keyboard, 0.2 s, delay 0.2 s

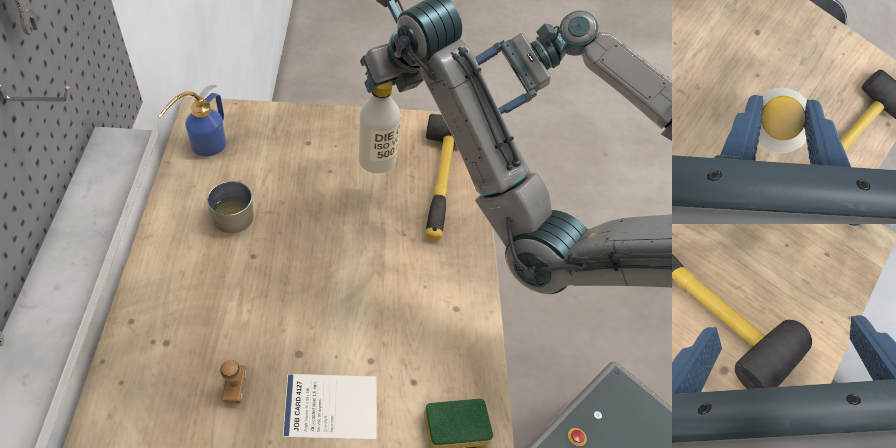R 304 838 996, -84 48 -25, -45 -36 82, 102. L 82 682 832, -23 84 49, 90 0 43, 32. Camera 1878, 1 79 61, 100 -1 0

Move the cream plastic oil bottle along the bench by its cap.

R> a14 f1 s7 k7 e3 j2 L> d21 f28 w30 e5 x32
